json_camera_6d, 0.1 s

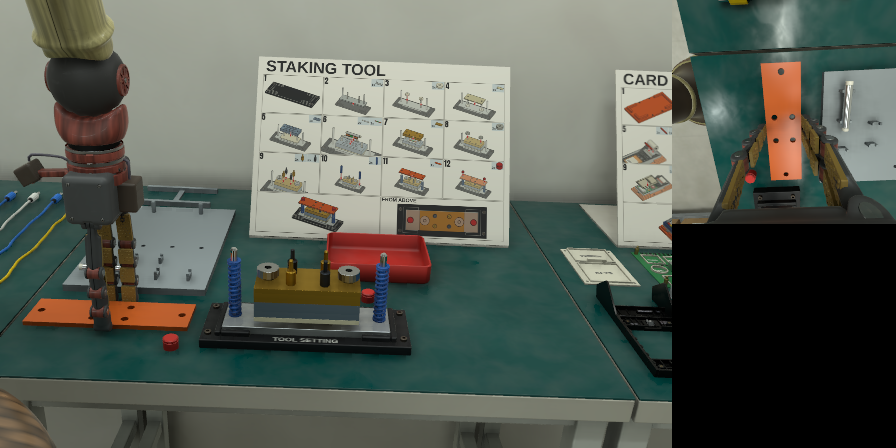R -281 97 833, -4 92 39, 1 -39 92, 55. Camera 1246, 4 -92 -39
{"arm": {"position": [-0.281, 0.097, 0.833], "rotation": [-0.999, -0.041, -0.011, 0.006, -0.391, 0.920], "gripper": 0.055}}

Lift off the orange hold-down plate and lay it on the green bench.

{"arm": {"position": [-0.282, 0.099, 0.834], "rotation": [-0.999, -0.041, -0.011, 0.006, -0.389, 0.921], "gripper": 0.070}}
